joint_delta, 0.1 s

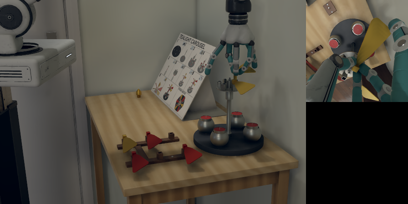R joints -18 49 68 0 62 76, 701 205 1018, 0 0 -100, 52 -85 0, 11, tips 0 -14 147, 89 -29 145, 7 9 146, -9 13 146, -89 -29 145. Torso joints 758. Base. Camera 655 -1158 1357, -16 94 -31, 99 16 -3

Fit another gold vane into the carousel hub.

R500507501500493500489t500507496i501500500m496494496r503494497l499500500
